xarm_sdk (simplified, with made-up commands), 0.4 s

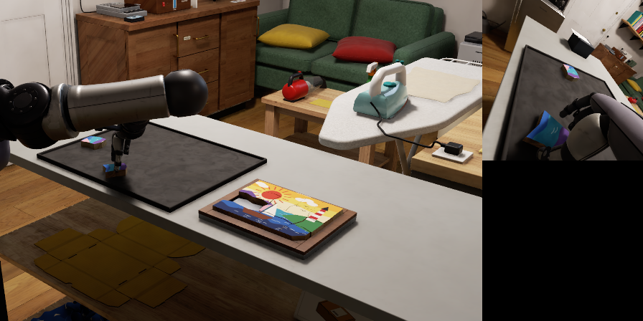R 416 -138 876, -11 18 -98, 84 55 0, 35, tips 13 6 105, 13 71 105, 6 36 62, -9 34 55. Base. Camera -913 -849 1522, 88 26 -39, 29 -96 3
arm.set_servo_cartesian([416.1, -137.8, 876.4, 179.9, -12.1, 123.0])
arm.set_gripper_position(367)
arm.move_thumb(12.7, 6.2, 104.7)
arm.move_index(13.1, 70.9, 105.5)
arm.move_middle(5.6, 36.2, 62.0)
arm.move_ring(-8.6, 34.1, 55.4)
base.move(0.0, 0.0, 0.0)

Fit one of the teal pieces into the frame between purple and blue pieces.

arm.set_servo_cartesian([416.3, -137.8, 865.1, 179.9, -12.1, 123.1])
arm.set_gripper_position(287)
arm.move_thumb(12.7, 11.2, 104.6)
arm.move_index(13.1, 64.1, 105.5)
arm.move_middle(5.6, 36.2, 62.1)
arm.move_ring(-8.6, 34.1, 54.9)
base.move(-0.1, 0.2, 0.0)
